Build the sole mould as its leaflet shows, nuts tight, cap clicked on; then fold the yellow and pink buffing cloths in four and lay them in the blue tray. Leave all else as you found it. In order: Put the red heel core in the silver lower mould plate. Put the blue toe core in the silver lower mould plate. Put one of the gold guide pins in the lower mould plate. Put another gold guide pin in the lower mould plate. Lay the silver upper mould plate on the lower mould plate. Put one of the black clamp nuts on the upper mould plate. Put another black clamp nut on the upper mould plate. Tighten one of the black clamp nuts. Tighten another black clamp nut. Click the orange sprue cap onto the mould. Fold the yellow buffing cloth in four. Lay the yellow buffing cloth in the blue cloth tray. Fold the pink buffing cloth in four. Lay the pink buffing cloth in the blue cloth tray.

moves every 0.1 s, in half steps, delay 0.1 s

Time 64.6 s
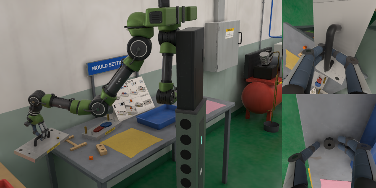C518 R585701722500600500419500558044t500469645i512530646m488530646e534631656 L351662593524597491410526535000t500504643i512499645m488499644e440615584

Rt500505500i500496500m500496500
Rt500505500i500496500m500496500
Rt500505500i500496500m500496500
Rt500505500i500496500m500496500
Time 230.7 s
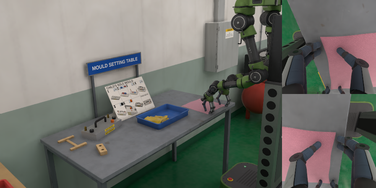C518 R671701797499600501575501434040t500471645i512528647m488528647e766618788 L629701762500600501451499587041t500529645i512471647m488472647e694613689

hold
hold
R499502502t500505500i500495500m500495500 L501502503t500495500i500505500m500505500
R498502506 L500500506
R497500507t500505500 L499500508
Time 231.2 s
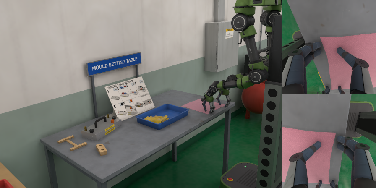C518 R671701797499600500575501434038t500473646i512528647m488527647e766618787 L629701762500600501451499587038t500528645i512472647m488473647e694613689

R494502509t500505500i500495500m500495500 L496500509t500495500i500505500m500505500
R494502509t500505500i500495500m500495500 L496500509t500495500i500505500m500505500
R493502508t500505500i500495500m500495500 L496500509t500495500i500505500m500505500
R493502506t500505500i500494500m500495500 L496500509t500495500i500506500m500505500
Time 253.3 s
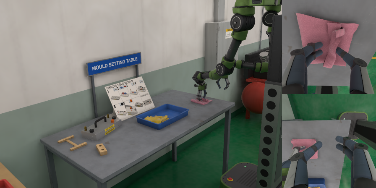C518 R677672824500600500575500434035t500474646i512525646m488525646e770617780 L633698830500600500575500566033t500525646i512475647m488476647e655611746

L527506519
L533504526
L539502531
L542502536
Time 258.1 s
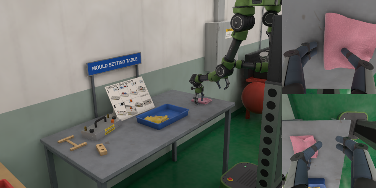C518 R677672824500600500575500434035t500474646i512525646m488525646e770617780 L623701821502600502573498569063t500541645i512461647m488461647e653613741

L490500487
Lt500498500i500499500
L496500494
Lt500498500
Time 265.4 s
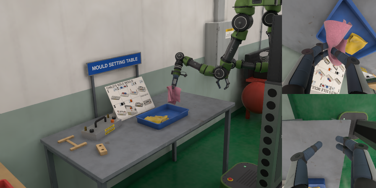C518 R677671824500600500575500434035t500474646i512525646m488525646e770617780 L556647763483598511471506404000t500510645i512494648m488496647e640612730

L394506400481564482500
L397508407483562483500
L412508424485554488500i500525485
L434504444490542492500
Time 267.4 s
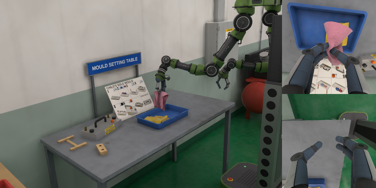C518 R677671824500600500575500434035t500474646i512525646m488525646e770617780 L532649741500600500429500430000t500509645i512495648m488496647e626606727

hold
hold
hold
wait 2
L508522501
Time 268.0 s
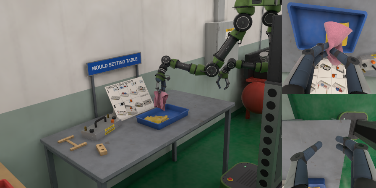C518 R677671824500600500575500434035t500474646i512525646m488525646e770617780 L532649741500600500429500430000t500509645i512495648m488496647e626606727

L512550503
L519580507
L522594511
L526598515
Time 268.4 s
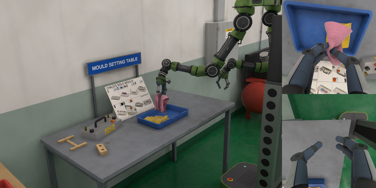C518 R677671824500600500575500434035t500474646i512525646m488525646e770617780 L533660742500600499429500430000t500509645i512495648m488496647e628607727

L529590520
L533580526
L535574531
L538570534
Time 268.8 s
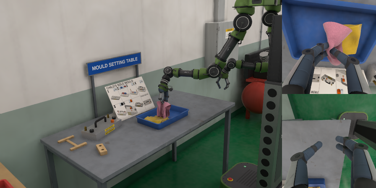C518 R677671824500600500575500434035t500474646i512525646m488525646e770617780 L538674745500600499429500430000t500509645i512495648m488496647e631609728

L542566536
L541560538
L543554539
L544548541
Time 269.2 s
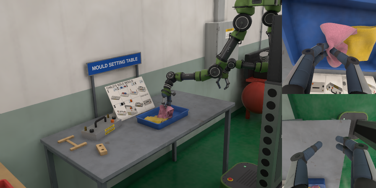C518 R677671824500600500575500434035t500474646i512525646m488525646e770617780 L544685752500600499429500430000t500509645i512495648m488496647e634610729

L546546542
L546544542
L546542542
L543538539
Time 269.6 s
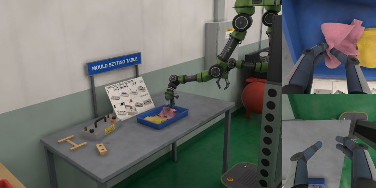C518 R677671824500600500575500434035t500474646i512525646m488525646e770617780 L552693759500600499429499430000t500509645i512495648m488496647e636610731

L538532534
L526520521
L515510512
hold
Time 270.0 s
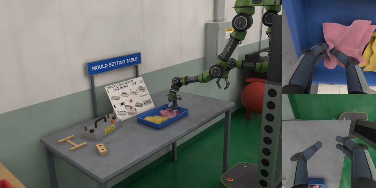C518 R677671824500600500575500434035t500474646i512525646m488525646e770617780 L556697763500600499429499430000t500509645i512495648m488496647e638611733

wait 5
L501498498
hold
hold
Lt500474484i500521487m500520488
L500500500t500490493i500505494m500505495
Lt500510499i500486498m500486499
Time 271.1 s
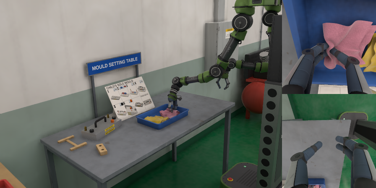C518 R677671824500600500575500434035t500474646i512525646m488525646e770617780 L556697763500600500429500430000t500509645i512495647m488495647e638610733

Lt500518501i500480500m500480500
Lt500520502i500479501m500479501
L503498499t500513502i500487501m500487501
Lt500504500i500496500m500495500
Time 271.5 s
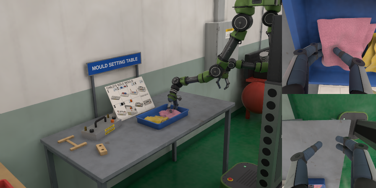C518 R677671824500600500575500434035t500474646i512525646m488525646e770617780 L556697763500600499429500430031t500525645i512476647m488477646e637610733

Lm500499500
Lt500499500m500501500
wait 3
L501484498
L499460497
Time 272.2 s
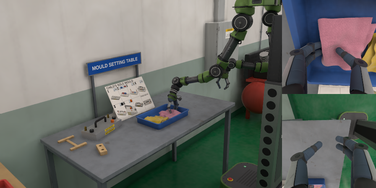C518 R677671824500600500575500434035t500474646i512525646m488525646e770617780 L556697763500600499429500430035t500526646i512474647m488475647e638610733

L498426495
L498394493
L500374496
L504364500
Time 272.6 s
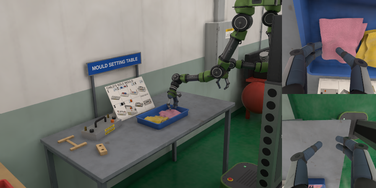C518 R677671824500600500575500434035t500474646i512525646m488525646e770617780 L555685763500600500429500430035t500526646i512474647m488475647e641612731

L507376503
L507398505
L506430502
L504462501
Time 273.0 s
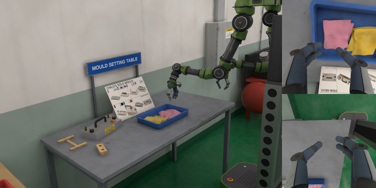C518 R677671824500600500575500434035t500474646i512525646m488525646e770617780 L556666763500600500429500430035t500526646i512475647m488475647e642613730

hold
hold
hold
hold
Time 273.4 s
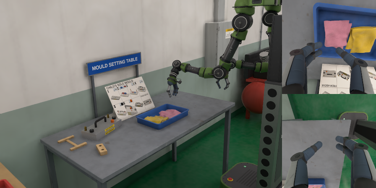C518 R677671824500600500575500434035t500474646i512525646m488525646e770617780 L556663763500600500429500430035t500526646i512475647m488475647e642613730

L496524499t500508500i500492500m500491500
L491552496t500514500i500486500m500486500
L485588494
L479606494i500492500
L479612494
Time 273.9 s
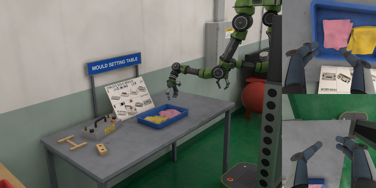C518 R677671824500600500575500434035t500474646i512525646m488525646e770617780 L554672763500600499429500430059t500539646i512463647m488463647e640612731

L483604495
L489582496
L493562495
L495546496
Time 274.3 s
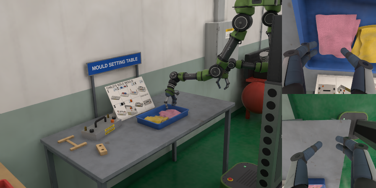C518 R676671824500600500575500434035t500474646i512525646m488525646e770617780 L551689762501600499429500430062t500540645i512461647m488461646e635610733

L498540495
L498538495
L498538495
L497530492
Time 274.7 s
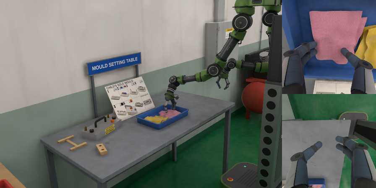C518 R677671824500600500575500434035t500474646i512525646m488525646e770617780 L550697761500600500429500430062t500540645i512461647m488461646e632608734

L493520491
L490510487
L491504486
L489498485
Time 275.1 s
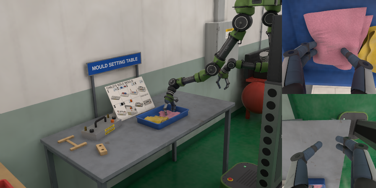C518 R677671824500600500575500434035t500474646i512525646m488525646e770617780 L549700760500600499429500430062t500540645i512461647m488461646e630606735

L489492485
L491478490
L496460494
L501446498
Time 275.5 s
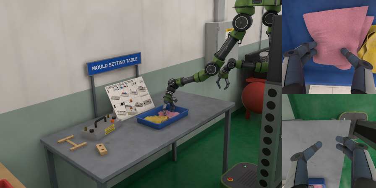C518 R677671824500600500575500434035t500474646i512525646m488525646e770617780 L547698758500600500429500430062t500540645i512461647m488461646e630607734

L507436498
L510416502
L516396504
L517378505
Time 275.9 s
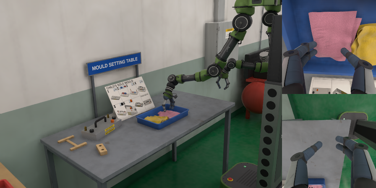C518 R677671824500600500575500434035t500474646i512525646m488525646e770617780 L547687758500600500429500430062t500540645i512461647m488461646e635610731

L519374506
L517388505
L514412503
L510446502
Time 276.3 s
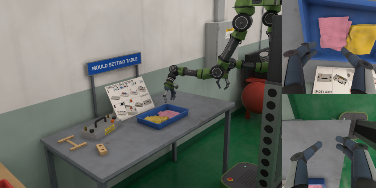C518 R677671824500600500575500434035t500474646i512525646m488525646e770617780 L550667759500600500429499430062t500540645i512461647m488461646e639612730

hold
hold
hold
hold
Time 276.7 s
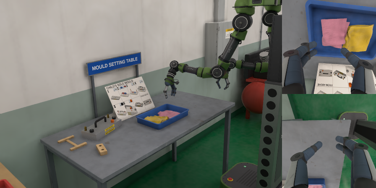C518 R677671824500600500575500434035t500474646i512525646m488525646e770617780 L551663759500600500429500430062t500540645i512461647m488461646e639612730

hold
hold
hold
hold
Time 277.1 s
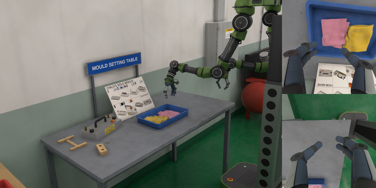C518 R677671824500600500575500434035t500474646i512525646m488525646e770617780 L551663759500600500429500430062t500540645i512461647m488461646e639612730

hold
hold
hold
hold
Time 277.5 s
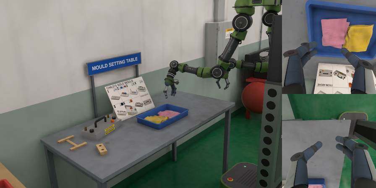C518 R677671824500600500575500434035t500474646i512525646m488525646e770617780 L550663759500600500429500430062t500540645i512461647m488461646e639612730

done
